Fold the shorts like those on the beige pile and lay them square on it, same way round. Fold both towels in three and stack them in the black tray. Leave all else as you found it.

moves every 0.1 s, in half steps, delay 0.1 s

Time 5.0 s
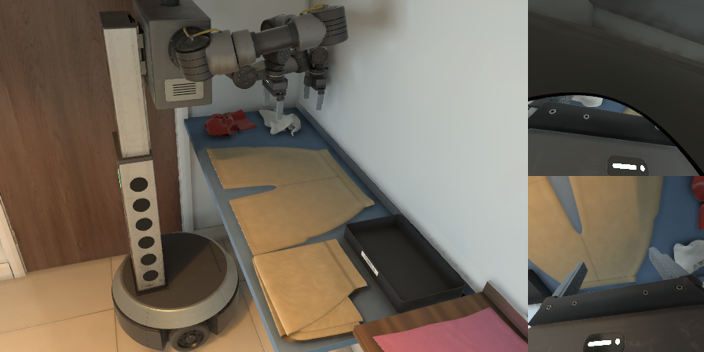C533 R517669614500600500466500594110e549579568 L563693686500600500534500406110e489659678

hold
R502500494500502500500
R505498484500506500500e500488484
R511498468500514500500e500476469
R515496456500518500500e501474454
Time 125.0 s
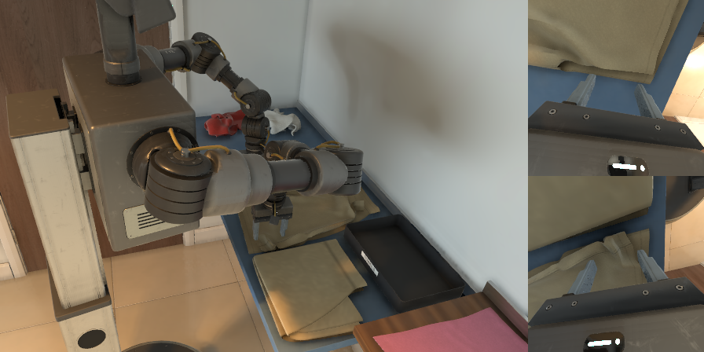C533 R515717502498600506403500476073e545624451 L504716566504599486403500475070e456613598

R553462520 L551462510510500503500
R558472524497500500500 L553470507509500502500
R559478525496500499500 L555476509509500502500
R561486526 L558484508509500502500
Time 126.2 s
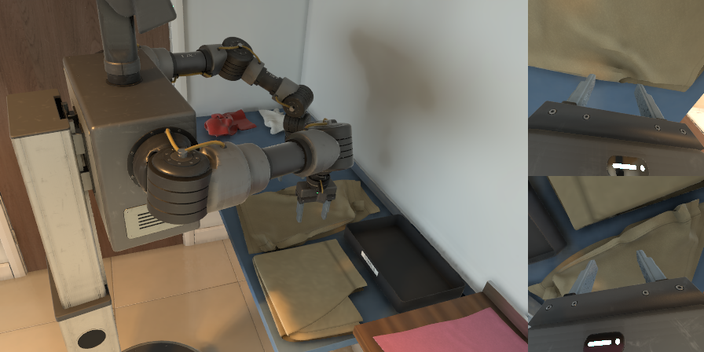C533 R547711515498600500403498476070e540615460 L535711568500600499403500475070e482610577

hold
L500500500
hold
hold
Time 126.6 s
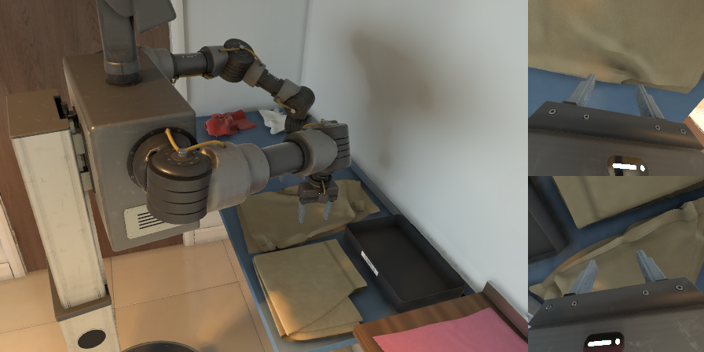C533 R548712515499600500403499476070e539616461 L535711568500600500403500475070e483610576

R500506500 L501506498
R500512500 L501512498
R500520500 L500520497
R499524502 L500528497
R497532503500500497500 L500536497
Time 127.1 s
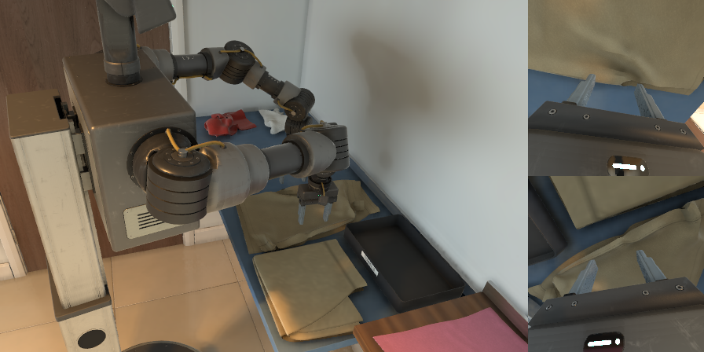C533 R548714515499600500403499476070e538618462 L536713568500600500403500475070e484612575

R499536504 L501540496501500498500e506522487
R500536503 L501536496
R500530503 L500532497
R499524502 L500526497
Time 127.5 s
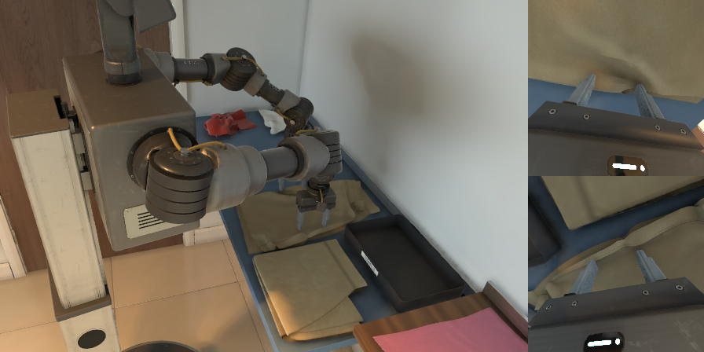C533 R548721516500600500403500476070e535622464 L536721567500600500403501475070e485616573

R500516503 L500518500
L500508500
hold
R500500500
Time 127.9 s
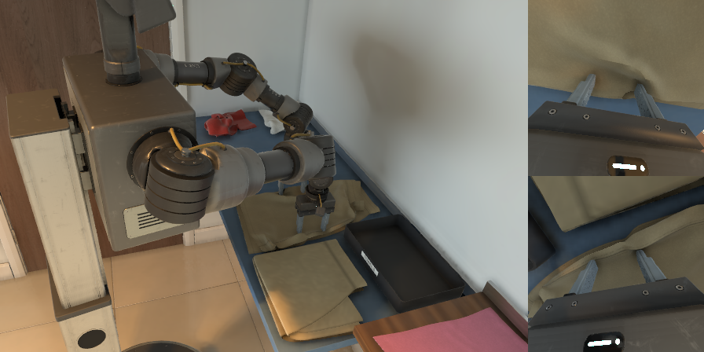C533 R548725517500600500403500476070e532625465 L536725567500600500403500475070e485619571

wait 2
R500502500 L500502500
R500504500 L500504500
R500506500 L500506500
R500506500 L500506500
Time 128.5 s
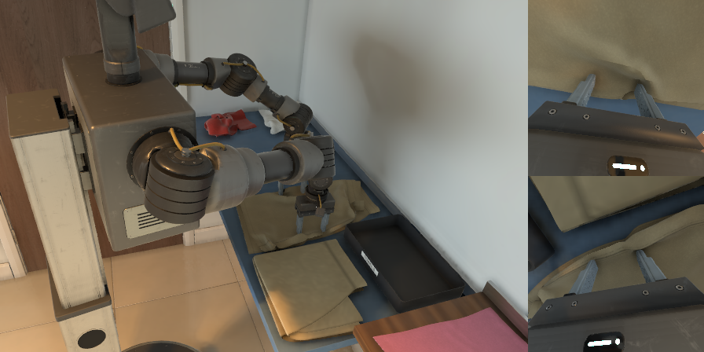C533 R548725517500600500403500476070e532626465 L536725567500600501403501475070e485620571

R500508500 L501506498
R500508500 L501508498
R500508500 L500508500
R500508500
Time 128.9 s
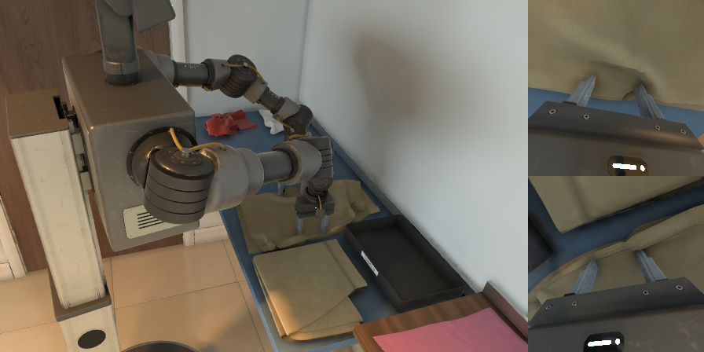C533 R548726517500600500403500476070e531627466 L536726566500600501403501475070e485621570

L500506500
R500508500 L500508500
hold
hold
R500508500500500500494 L500508500500500500494
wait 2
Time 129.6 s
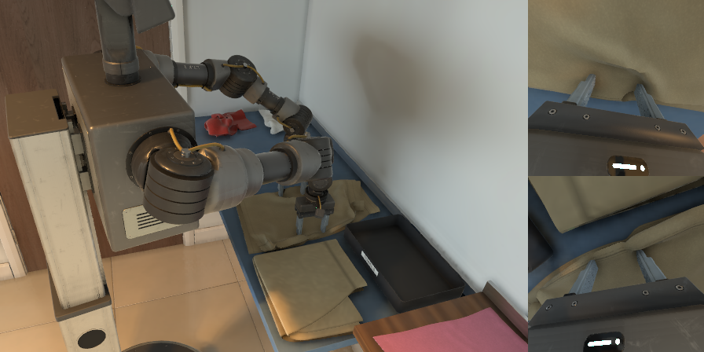C533 R548726517500600500403500476070e531627466 L536726566501600501403501475070e485621570

hold
L502508501
hold
R501508498500500500494 L500508500500500500494
hold
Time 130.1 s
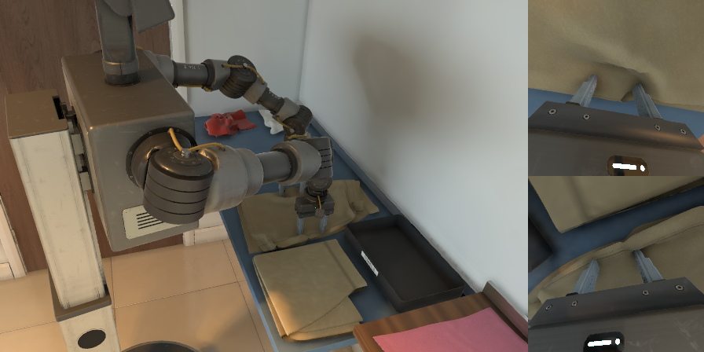C533 R548726517500600500403500476064e531627466 L536726566501600501403501475064e485621570

R501510498
hold
R501508498500500500495 L500508500499500502495
hold
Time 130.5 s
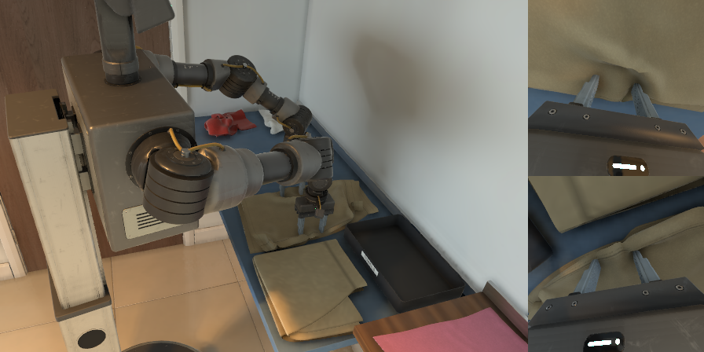C533 R548726517500600500403500476054e531627466 L536726566501600501403501475054e485621570

L502510501
hold
R501508498500500500495 L500508500500500500495
hold
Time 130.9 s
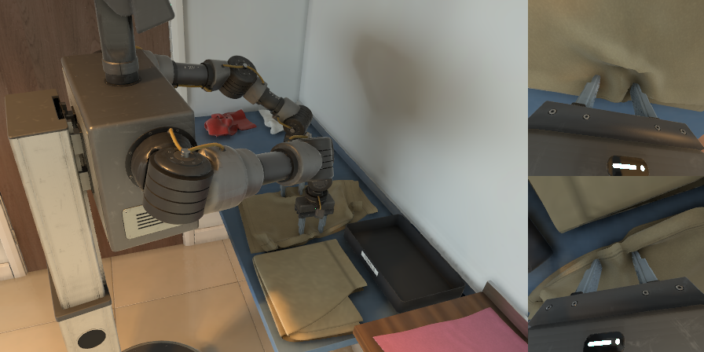C533 R548726517500600501403500476050e532627465 L536726566500600500403501475050e485621570

hold
R500510500
R500508500497500500494 L499510502502500501494
hold
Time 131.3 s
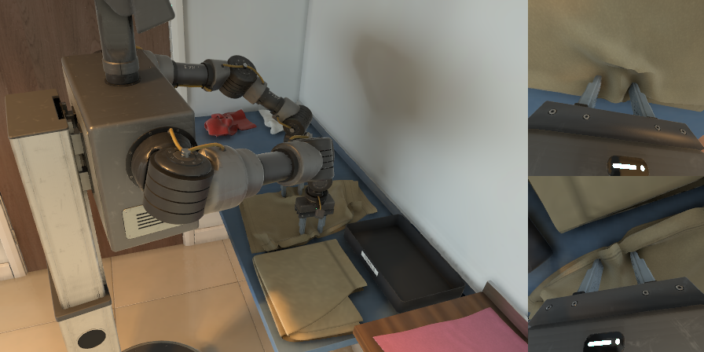C533 R548726517500600501403500476044e532627465 L536726566501600500403501475045e485621570

L499508502
R501510498500500500500
R501510498500500500495 L502508501500500500495
R501508498
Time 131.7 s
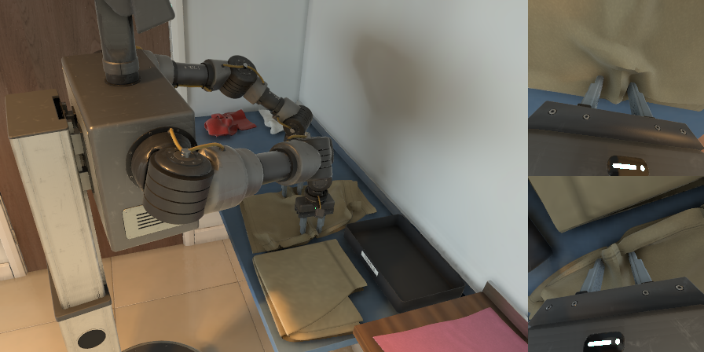C533 R548726517500600500403500476040e531627466 L536726566500600501403501476040e486621570

L500510500
hold
R501510498500500500494 L499508502499500502494
hold
hold
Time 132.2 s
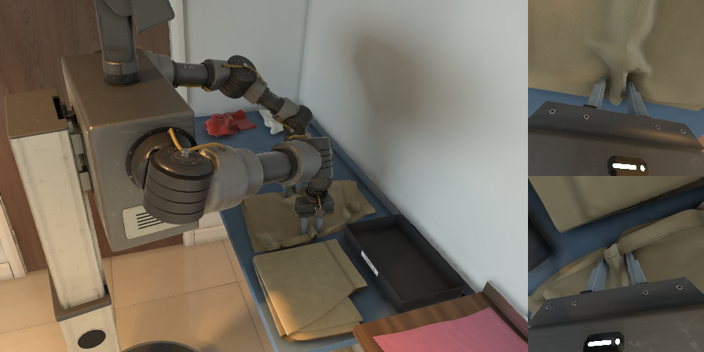C533 R548726517500600500403501476034e531627466 L536726566500600500403501476034e485621570

R501508498
R501508498499500502495 L500510503500500500494
hold
hold
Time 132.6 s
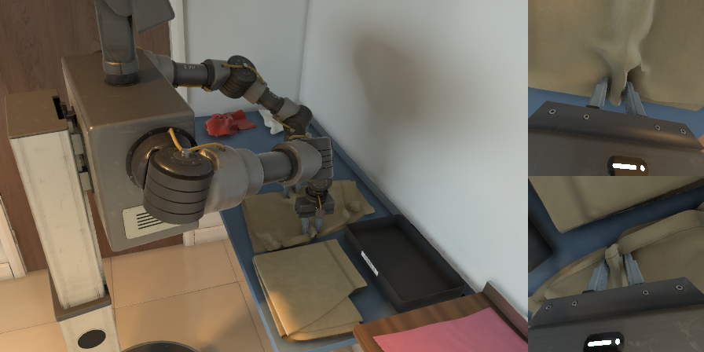C533 R548726517500600500403500476030e531627466 L536726566501600500403501476029e485621570

R501510498 L499508502
R501510498500500500494 L499508502502500501495
hold
L502510501
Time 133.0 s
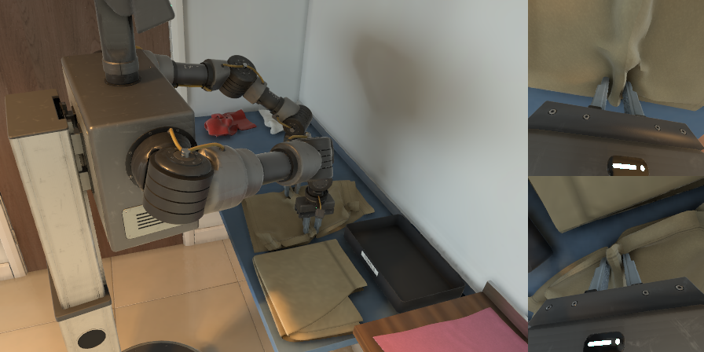C533 R548726517500600500403500475025e531627466 L536726566501600501403501476025e485621570

hold
R500508500498500499494 L500508500500500500493
hold
hold
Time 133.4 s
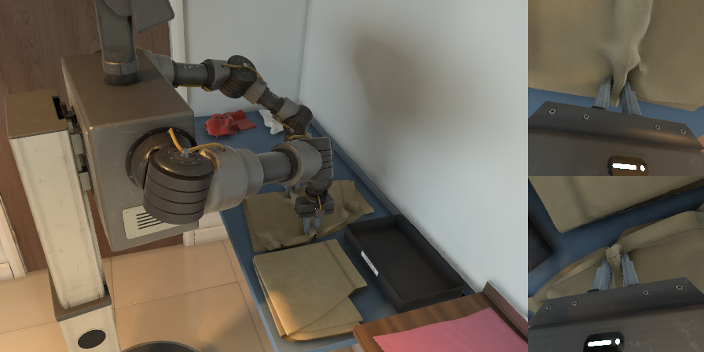C533 R548726517501600500403501475019e531627466 L536726566501600501403501476020e485621570

R501510498
R501510498499500502494 L500510503499500502494
hold
R500508500 L499508502
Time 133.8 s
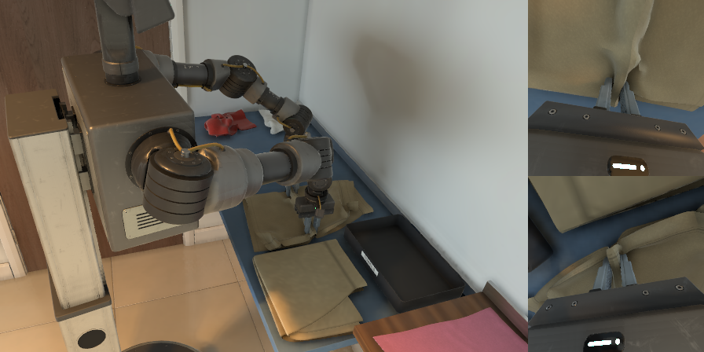C533 R548726517500600500403500475016e531627466 L536726566501600500403501476016e485621570

hold
R500510500500500500493 L500510503500498500494
hold
hold
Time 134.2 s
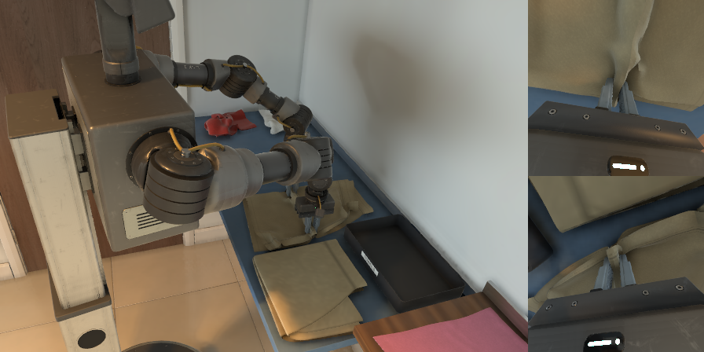C533 R548726517501600500403501476014e531627466 L536726566501600500403501475012e485621570

R501508498 L502508501
L502508501502500501494
R500510500499500502490
hold
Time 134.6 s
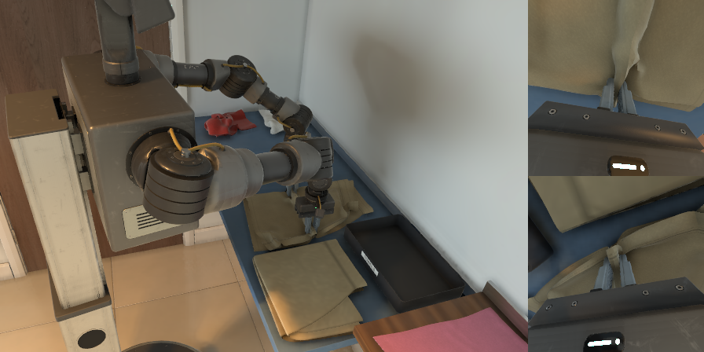C533 R548726517501600500403501476012e531627466 L536726566500600500403500475009e485621570

R498508499500500500494
R498508499500500500494 L500508503500500500495
R498510499500500500494
hold
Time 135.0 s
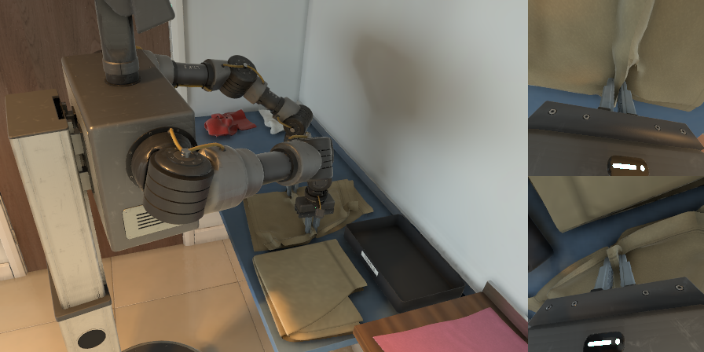C533 R548726517501600500403501476012e531627466 L536726566500600501403500475008e485621570

hold
L502510501
hold
hold
hold
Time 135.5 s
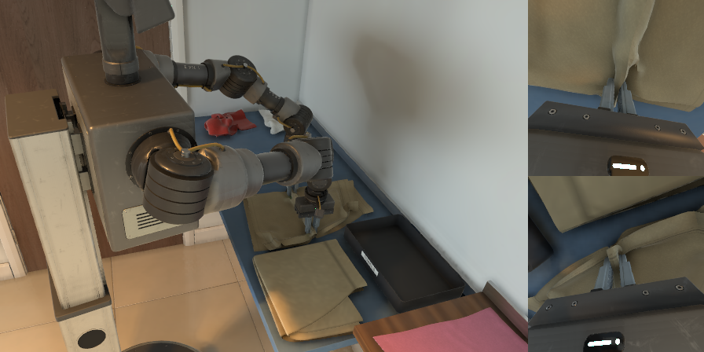C533 R548726517501600500403501476013e531627466 L536726566500600501403500475008e486621570

R500502500 L500502503
R500492500 L500494503
R501480498 L502480501501502498500
R501468498500500500500 L500468500
R501456498501500498494 L500456500500500497500
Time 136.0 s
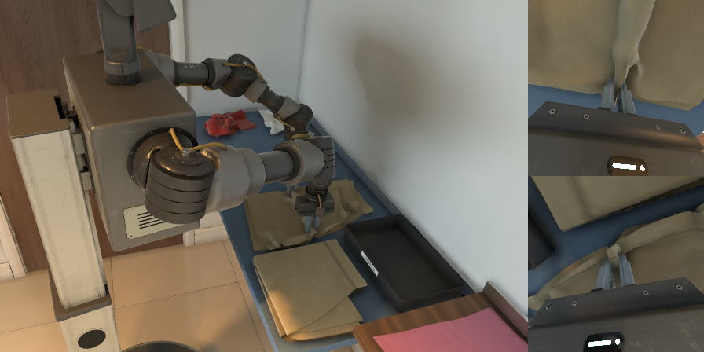C533 R548725517501600500403501476011e533625465 L536724567500600501403501475008e485620571

R498448499501500498494 L500448500500500497500
R500446500501500498494 L500444500500500497500
R503446500501500498500 L500446500501500498500
R503446500500500497500 L500446500501500498500
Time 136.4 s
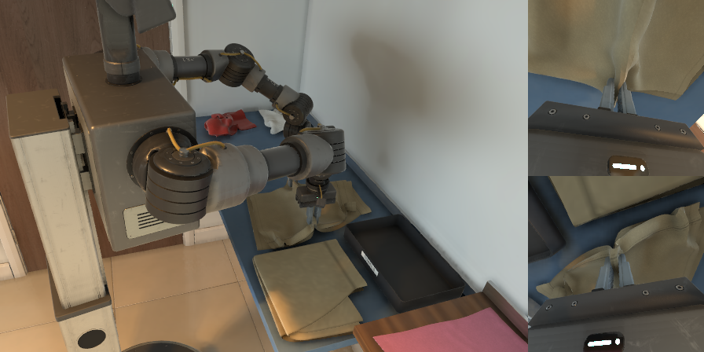C533 R548714517502600501403503476010e539617461 L536713567503600501403503475008e483611577

R500446500500500497500 L502446501501502496500
R500446500 L500446500
R500446500501500498500 L500446500500500497500
R500446500501500498500e510456490 L500446500501500498500
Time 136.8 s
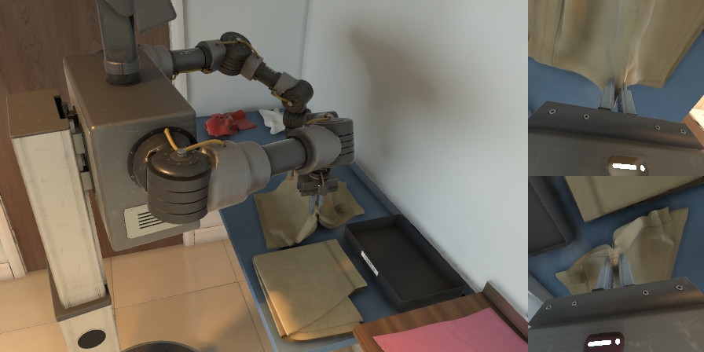C533 R549704517504600501403504476010e541611460 L536704567505600502403505476008e481605579

R501446498503500497500e511450493 L500446500501500498500
R501444498e508446496 L500446500503500497500
R501446498500500497500e505450497 L500446500
R500454500e500462500 L499454502500500497500e488468508
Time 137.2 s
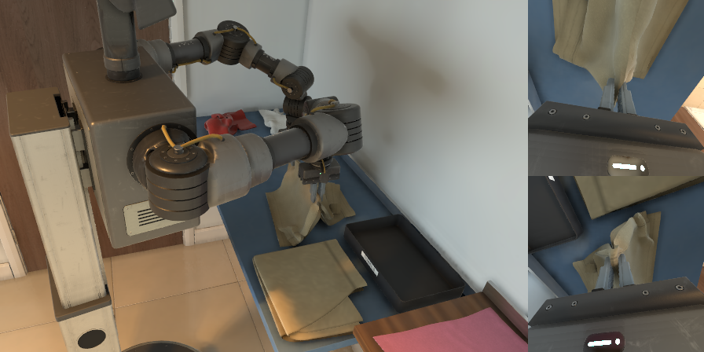C533 R549693517506600503403506476010e543602458 L536693567506600503403507476008e479597581

R502458501e498460499 L499458502
R502466501500500500500e498464499 L500468500501502498500
R498478499e498472499 L500478497
R498488499501500498500 L501486498
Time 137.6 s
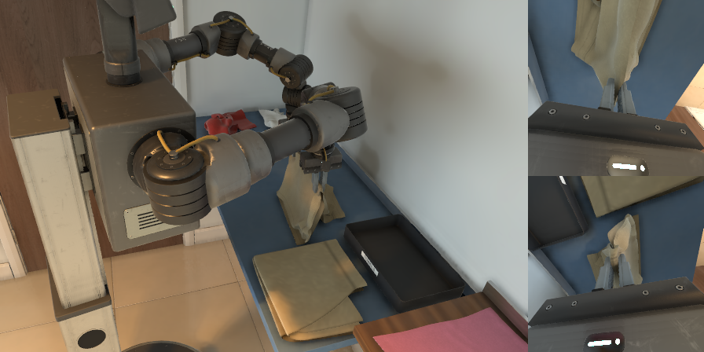C533 R549685517507600502403507476010e542594458 L536685567508600503403508476008e477592582

hold
hold
hold
hold
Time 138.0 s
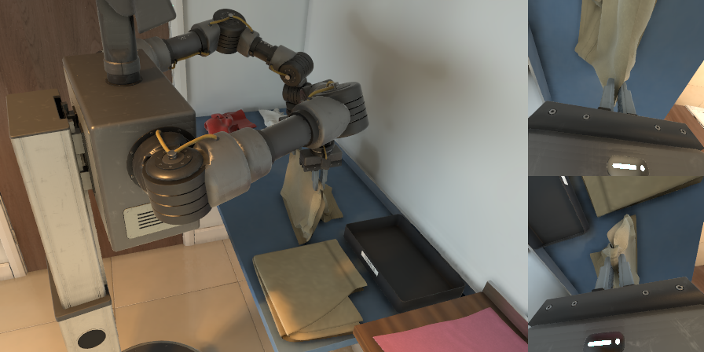C533 R549684517507600503403508476010e542592458 L536683567508600503403508476008e477591582

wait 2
R498494499 L498496499
R500484500e500486500 L500486500e497488503
R501470498e500470500 L500470500e497472503
R498454499e499456502 L500454500e499456502
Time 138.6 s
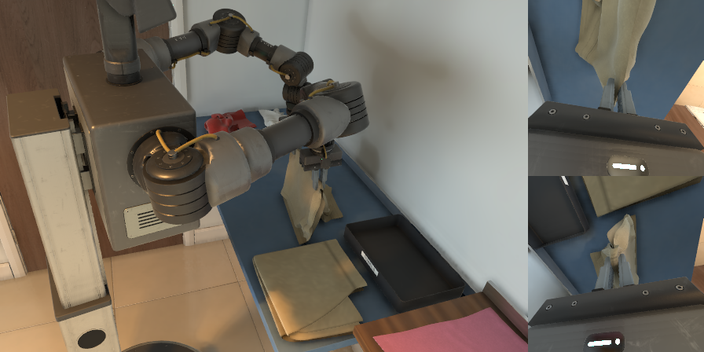C533 R549683517507600503403508476010e543591458 L536683567508600503403508477008e477590582

R497444497e500448500 L498444499e496448502
R498444499e500448500 L498442499e496448502
R501450498e500452500 L498450499e499452502
R500452500e500454500 L499454502e499454502
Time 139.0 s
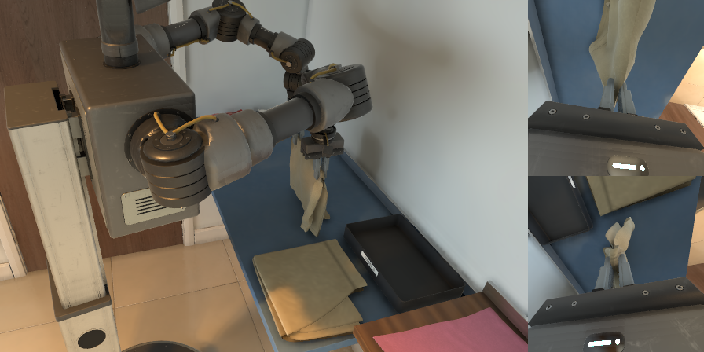C533 R549672517507600503403508476010e543582458 L536672567508600503403509477008e477581582

R500450500e500452500 L500452500e499452502
R500450500e500450500 L500448500e499450502
R500450497e499450502 L498448499e499450502
R498450499e499450502 L498450499e499450502
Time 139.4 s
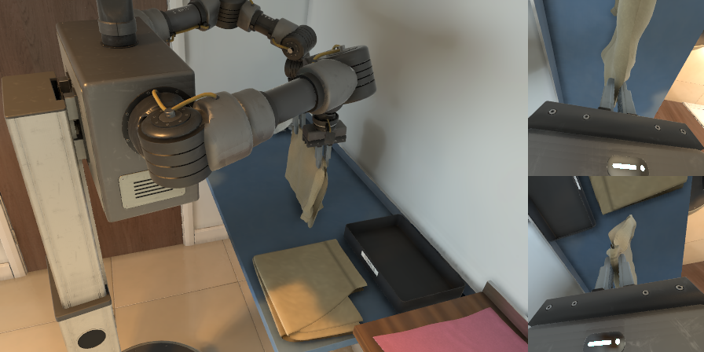C533 R549663517507600503403508476010e543572458 L536663567508600503403508477008e477571582

R498450499e500452500 L498452499e499450502
R500456500e499454502 L500456500e500452500
R500466500e499462502 L500466500e500460500
Re499478502 L500480500e502478501
